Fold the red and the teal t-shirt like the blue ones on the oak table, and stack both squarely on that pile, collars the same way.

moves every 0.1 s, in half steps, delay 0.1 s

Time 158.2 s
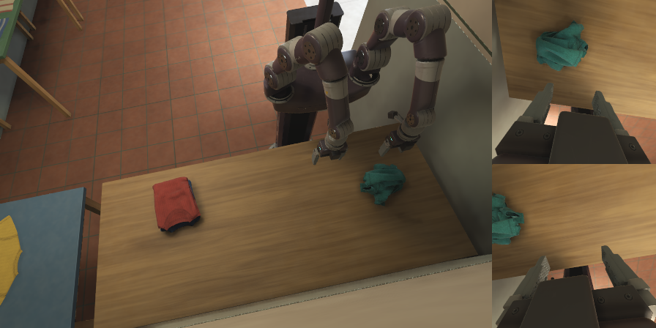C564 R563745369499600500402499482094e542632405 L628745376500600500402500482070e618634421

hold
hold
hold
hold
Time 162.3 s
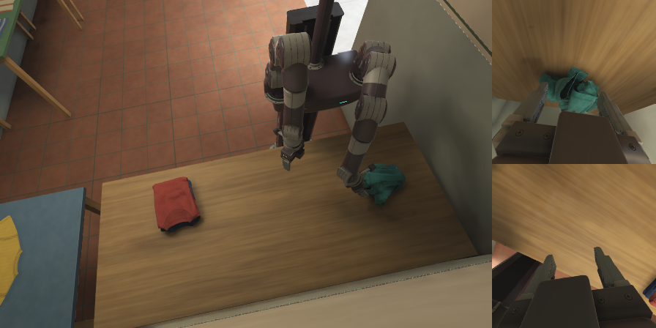C564 R530755373508599493436500423070e523633401 L612799362552585510482500598088e592688389

R501498502
hold
hold
L508512504500500500496
L515526506500500500491
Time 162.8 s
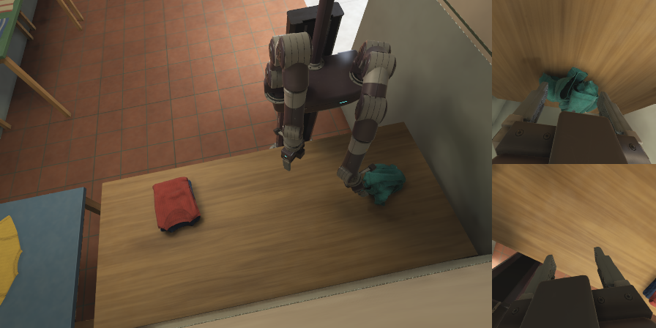C564 R530755373508599493436500423070e523633401 L613799362552585510482500598088e592688388

L516530507
L516528507498500501494
L516528507
L516528510
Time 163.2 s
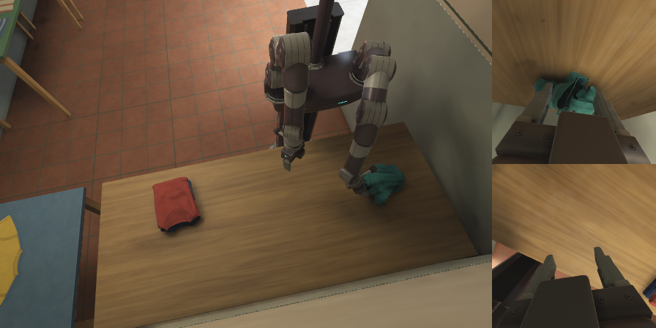C564 R530755373508599493436500423070e523633401 L616806363551585510481500598073e594693388

L513524507
L512520506
L512518503
L512518503
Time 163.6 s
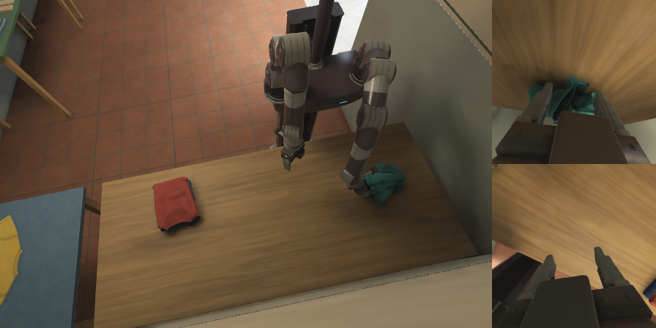C564 R530755373508599493436500423070e523633401 L619811364551585510481500598073e596698387

L512516503
L511514504
L507508505
hold
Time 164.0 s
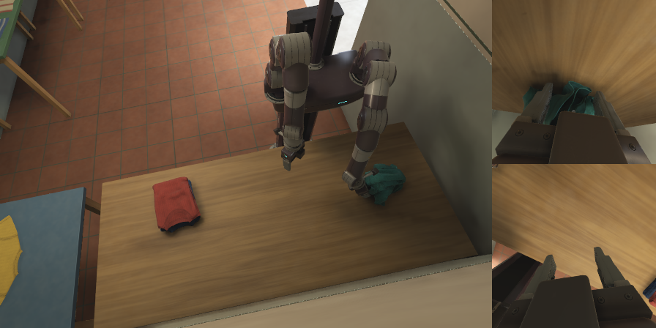C564 R530755373508599493436500423070e523633401 L621815364551585510481500598073e597702387

hold
L498498501499500498497
hold
L501500502
hold
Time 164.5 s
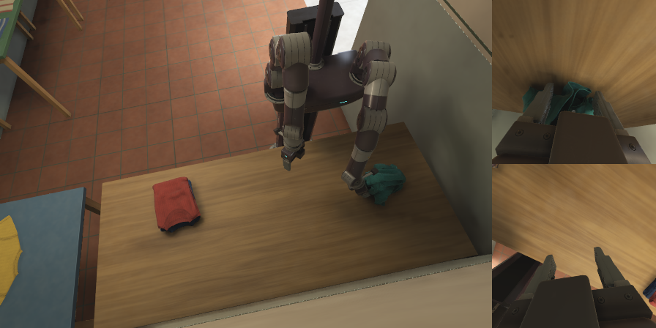C564 R530755373508599493436500423070e523633401 L621815364552585509481500598070e597702387

hold
L501498502500500500490
L501498502500500500490
L501498502500500500497
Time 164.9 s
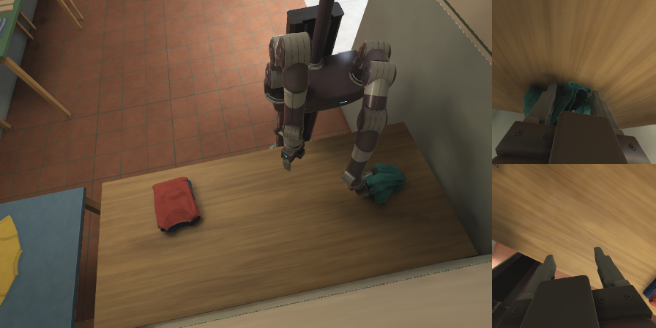C564 R530755373508600493436500423070e523633401 L622815364552585510481500598060e597703387

hold
hold
hold
L500498503500500500490
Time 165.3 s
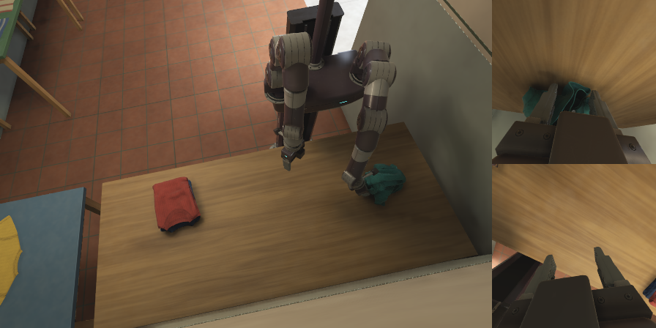C564 R530755373508599493436500423070e523633401 L622815364552585510481500598057e597703387

L501498502500500500490
L501498502500500500497
hold
hold
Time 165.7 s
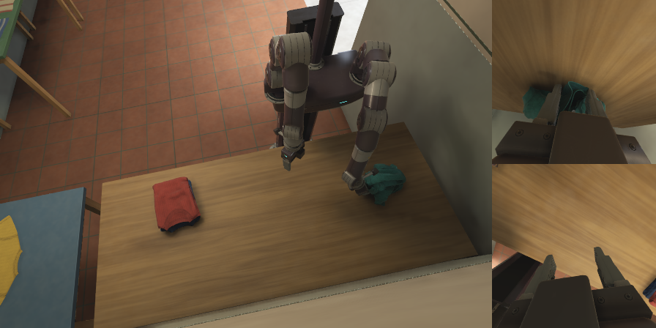C564 R530755373508599493436500423070e523633401 L622815364552585510481500598044e597703387

hold
L501498502500500500490
L501498502500500500490
L501500502500500500497
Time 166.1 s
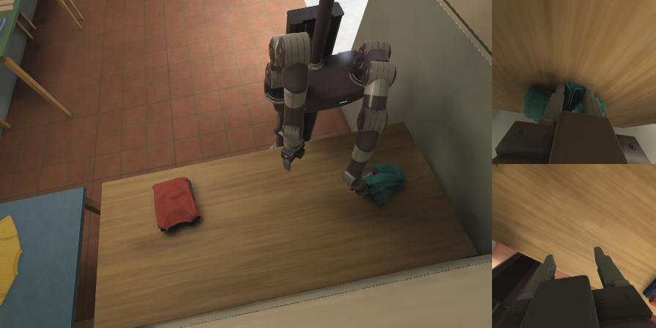C564 R530755373508599493436500423070e523633401 L622815364552585510481500598034e597703387

hold
hold
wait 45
L500498500500500500490
L500498500498500501490
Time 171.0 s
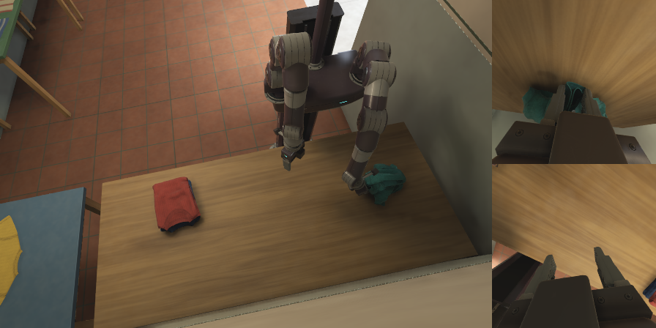C564 R530755373508599493436500423070e523633401 L622815364552585510481500598032e597703387

L501498502498500501490
hold
hold
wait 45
L501498502500500500491
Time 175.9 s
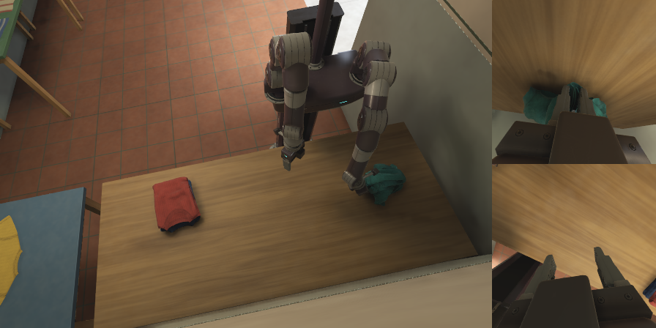C564 R530755373508599493436500423070e523633401 L622815364551585510481500598018e598703387

L501498502500500500491
L501498502500500500497
hold
hold
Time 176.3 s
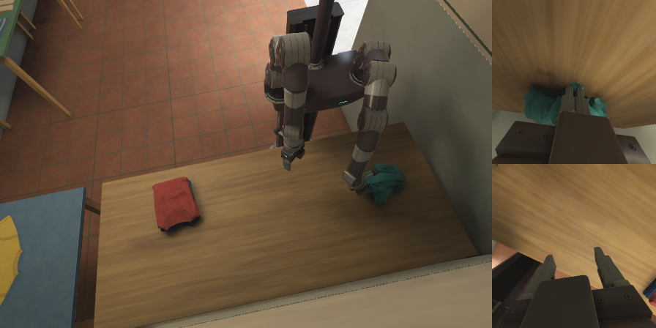C564 R530755373508599493436500423070e523633401 L622815364551585510481500598005e598703387

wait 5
L490490500
L480480498
L475476497
L476476499
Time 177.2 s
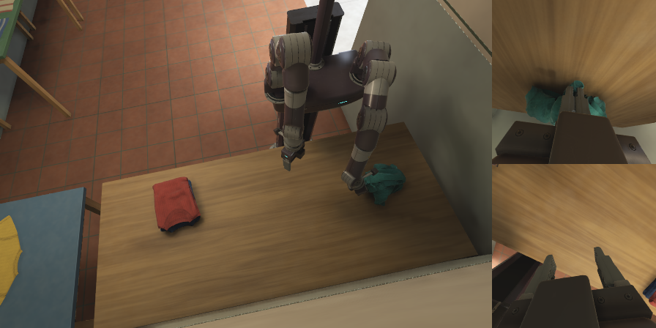C564 R530755373508600493436500423070e523633401 L621814364551585510481500598005e596701387

L478476498
L476474496
L480466498500500503500
L482456499499500506500
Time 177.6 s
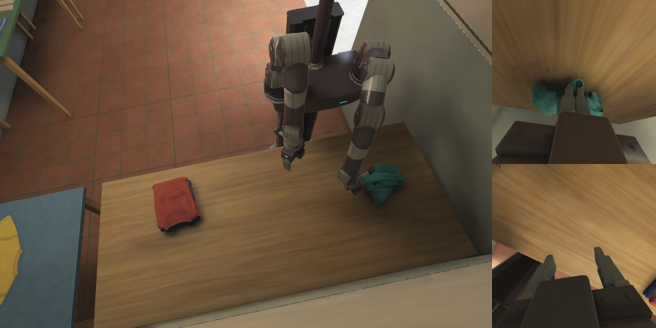C564 R530755373508600493436500423070e523633401 L614808362552585509481500598005e593697388

L483452501501500507500
L484452500499500506500
L483452498499500506500
L483452498499500506500
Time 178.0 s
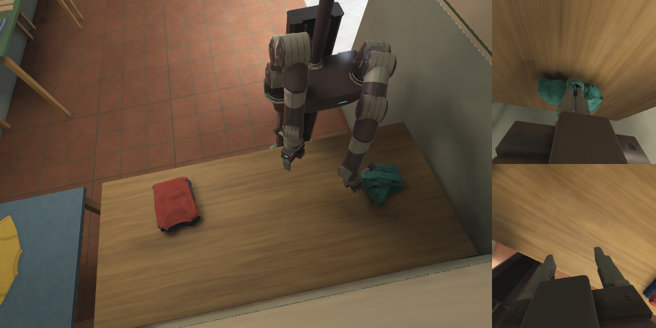C564 R530755373508600493436500423070e523633401 L611799362548587509482500598005e592686389

L484452500499500506500
L484456500499498506500
L490472500501500504500
hold
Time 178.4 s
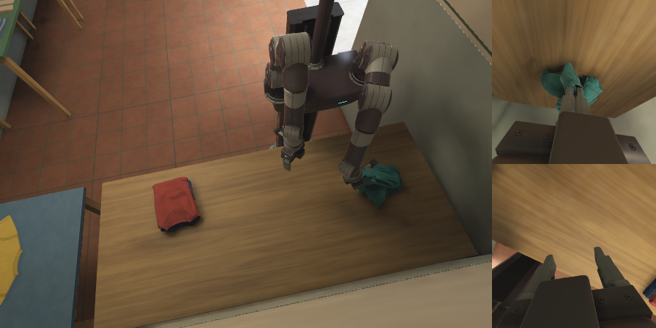C564 R530755373508600493436500423070e523633401 L606788361544590508482500598005e591676391

hold
hold
L501498502
hold
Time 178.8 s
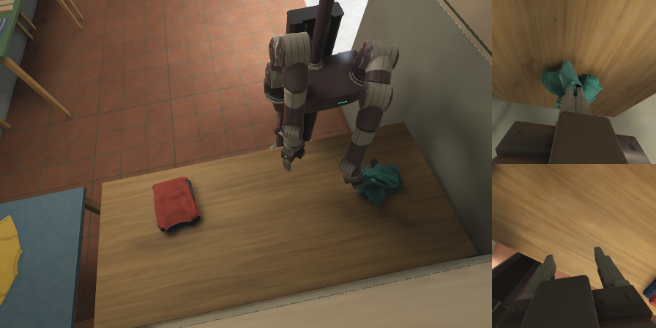C564 R530755373508599493436500423070e523633401 L606787361543590508482500598005e591675391

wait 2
R501494502e500494497 L501494502
R501482502e501484494 L501482502e500484500
R500468503e501470494 L500468503e500470500
R501456504e499458496 L500456503e500458500
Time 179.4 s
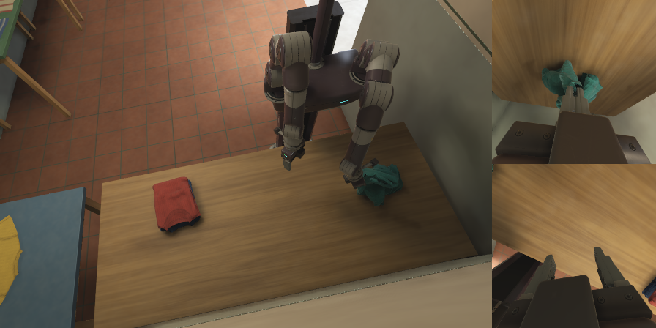C564 R530754373508599493436500423070e523631401 L606786361543590508482500598005e592674391

R502448503e500450500 L500448503e500450500
R501440502e498446507 L501440502e501444502
R500444503e499450506 L502444503e501448502
R501452504e500456500 L501452504e500456500
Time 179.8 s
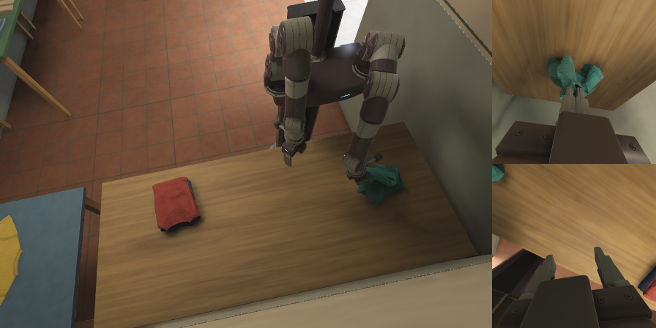C564 R530742373508599493437500423070e523620401 L606774361543590508482500598005e591662392

R501458502e501460494 L501458502e500460500
R501456502e499458496 L501456502e500458500
R501456502e499458498 L501456502e500458500
R501458502e499460498 L500458503e500460500
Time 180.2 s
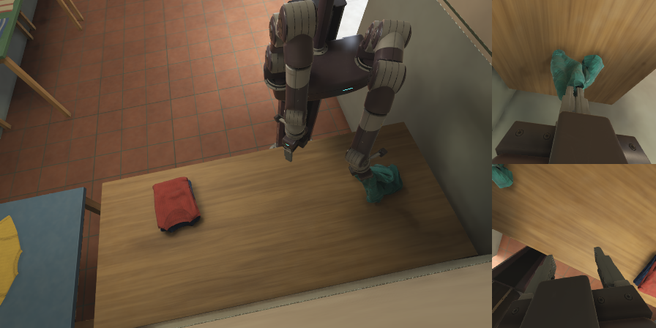C564 R530732373508600494437500423070e523610401 L606764361543590508482500598005e592652392

R501462504e499464496 L500462503e499464498
R501472504e501472489 L500472503e499472496
R501486502 L501486502
hold
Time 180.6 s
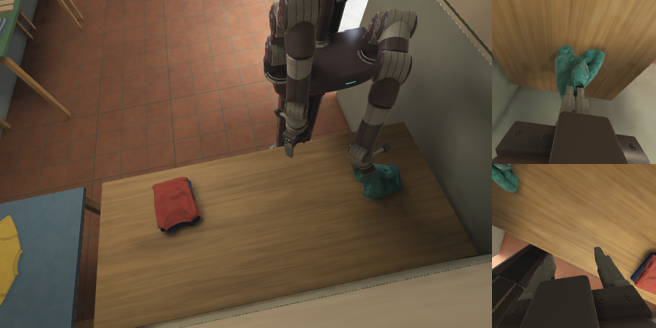C564 R530725373508599493436500423070e523602401 L606756361543590508482500598005e591645391

hold
hold
hold
hold
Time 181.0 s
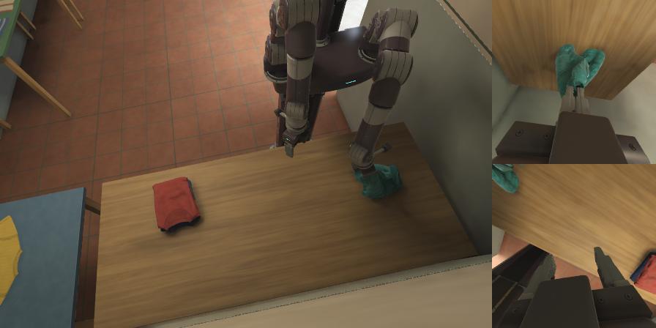C564 R530724372508600494437500423070e523601400 L606756361543590508482500598005e591644391

hold
hold
hold
hold
hold
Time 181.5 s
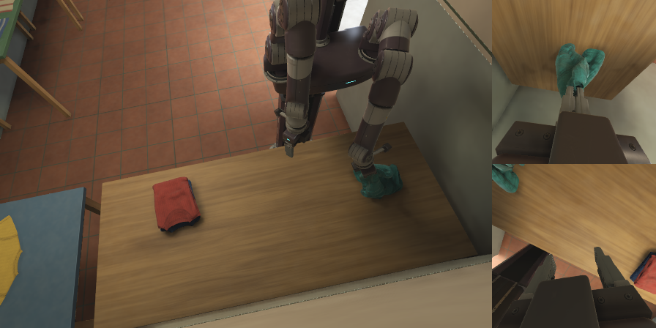C564 R530724373508599493437500423070e523601400 L606756361543590508482500598005e591644391

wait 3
L492466486493500508500
L482432471487500516500
L479418468485500517500
L482416471485500517500
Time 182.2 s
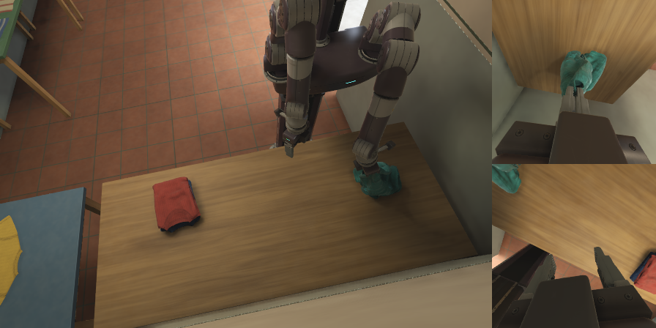C564 R530724372508600494437500423070e523601400 L604749357538593504482503598005e593637393

L482416474485500517500
L483416475485502517500
L486414476484502515500
L488414482483502514500
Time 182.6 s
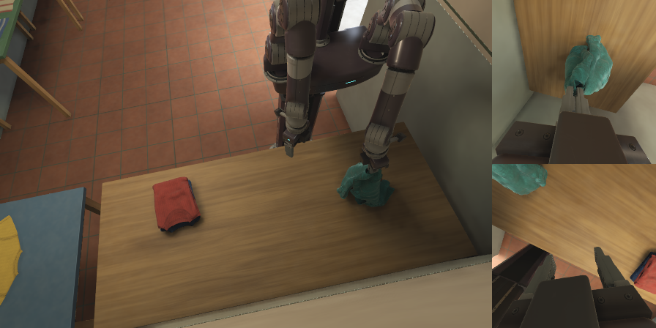C564 R530724373508600494437500423070e523601400 L599730350525597492482513598005e596622400

L490412485483502514500
L490412488483504514500
L490412490480504513500
L492412493480502513500
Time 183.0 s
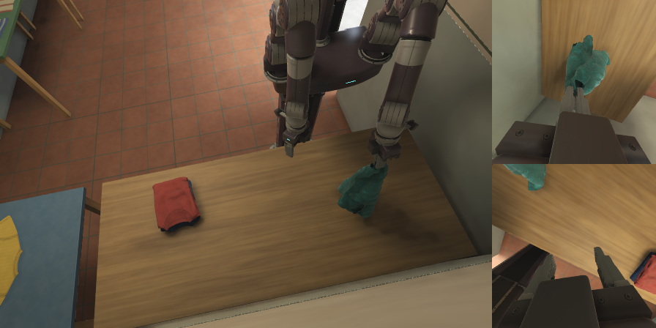C564 R530724373508600494437500423070e523601400 L596709346513596477482525595005e600609410

L495410497482502512500
L496412498480504511500
L497414502479504509500
L498412507478504510500
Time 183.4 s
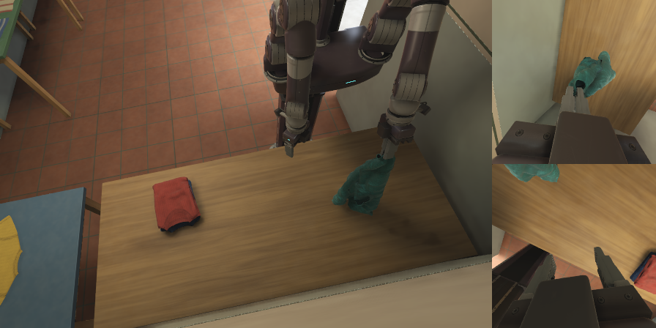C564 R530724373508600494437500423070e523601400 L595689344503592462481538590005e604599423

L498410510478504510500
L500414513479502509500
L503416516478502508500
L502416519478504508500
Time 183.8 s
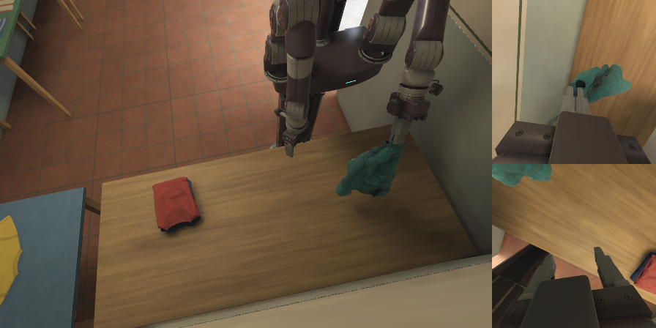C564 R530724373508600494437500423070e523601400 L595670346495584446479552583005e608592438

L502416522477502506500e512480570
L503424523478502505500e510480564
L503454516487502503500e507488538
Le503496513
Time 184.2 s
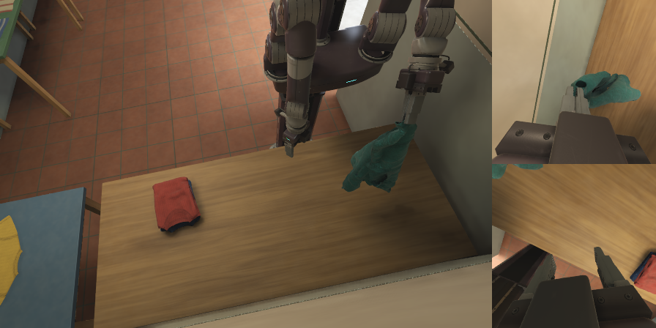C564 R530724373508599493436500423070e523601400 L595654350491574434479563574005e610588453

hold
L500500500
hold
hold
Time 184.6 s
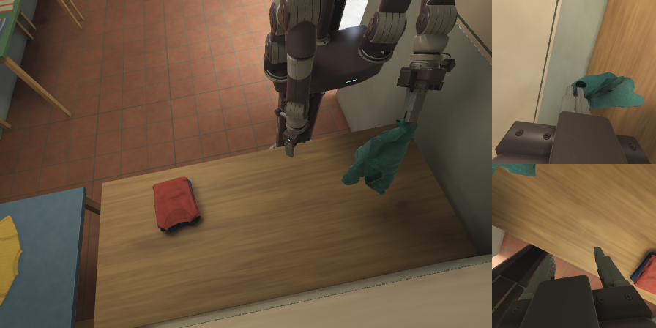C564 R530724372508599493436500423070e523601399 L595653350490573433478564573005e611587455

hold
hold
hold
hold
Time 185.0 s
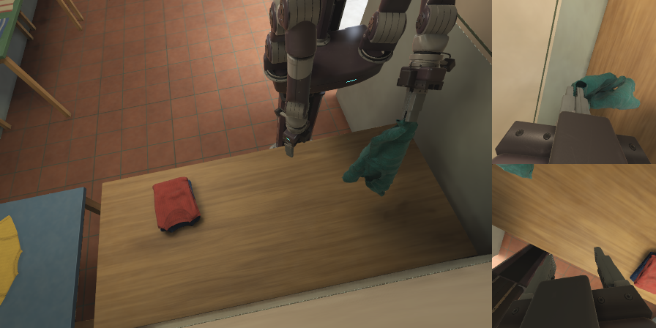C564 R530724373508599493437500423070e523601400 L595653350490573433478564573005e611587455

hold
hold
hold
hold
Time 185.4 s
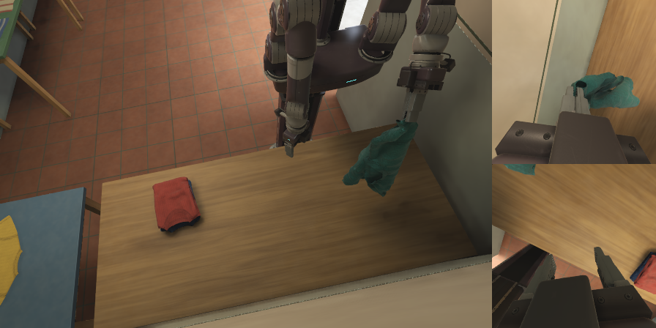C564 R530724373508599493436500423070e523601400 L595653350490573433478564573005e611587455

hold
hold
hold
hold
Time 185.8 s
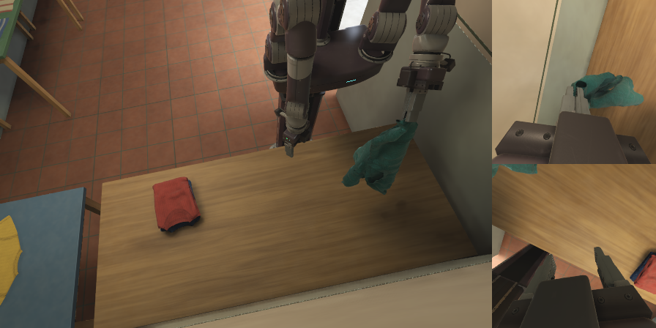C564 R530724373508599493437500423070e523601400 L595653350490573433478564573005e611587455

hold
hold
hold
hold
